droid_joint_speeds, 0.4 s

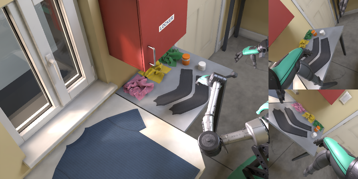R joints 62 58 -49 125 56 -79 38, 480 -153 964, 1 -1 -100, 94 34 0, 96, tips 15 -12 123, 21 106 124, 4 106 125, -13 107 122, -28 104 102. L joints 61 62 -48 126 59 -75 36, 476 168 963, 1 0 -100, -94 35 -1, 96, tips 15 12 123, 21 -106 124, 4 -106 125, -13 -107 122, -28 -104 102. Torso joints 234. Base. Camera -218 1040 2169, 59 -34 -73, -58 -81 -9

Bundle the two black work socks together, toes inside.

[0.00, 0.01, 0.00, 0.01, 0.00, 0.00, 0.00, 0.00, 0.000, 0.000, 0.000, 0.000, 0.000, 0.000, 0.000, 0.000, 0.000, 0.000, 0.000, 0.000, 0.000, 0.000, 0.000, 0.00, 0.00, 0.00, 0.01, 0.00, 0.00, 0.01, 0.00, 0.000, 0.000, 0.000, 0.000, 0.000, 0.000, 0.000, 0.000, 0.000, 0.000, 0.000, 0.000, 0.000, 0.000, 0.000, 0.000, 0.142, -0.009, 0.185]
